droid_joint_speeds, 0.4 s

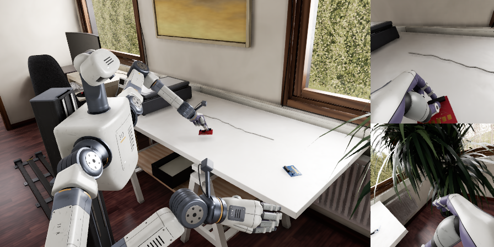R joints 29 68 -17 120 -114 47 -102, 565 -256 995, 31 76 -57, 94 -35 5, 96, tips 15 -12 123, 21 106 124, 4 106 125, -13 107 122, -28 104 102. L joints 33 108 -70 120 30 -56 154, 375 612 799, 47 2 -88, 6 -100 1, 0, tips 17 -35 124, 16 -55 125, 7 -44 68, -10 -41 60, -22 -40 54. Torso joints 587. Base. Camera 493 -858 1526, -15 89 -42, 99 13 -7

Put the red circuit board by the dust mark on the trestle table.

[0.00, 0.00, 0.00, 0.00, 0.00, 0.00, 0.00, 0.00, 0.000, 0.000, 0.000, 0.000, 0.000, 0.000, 0.000, 0.000, 0.000, 0.000, 0.000, 0.000, 0.000, 0.000, 0.000, 0.01, 0.13, -0.12, -0.23, 0.29, -0.07, 0.24, 1.00, 0.000, 0.000, 0.000, 0.000, 0.000, 0.000, 0.000, 0.000, 0.000, 0.000, 0.000, 0.000, 0.000, 0.000, 0.000, 0.000, 0.000, 0.000, 0.000]
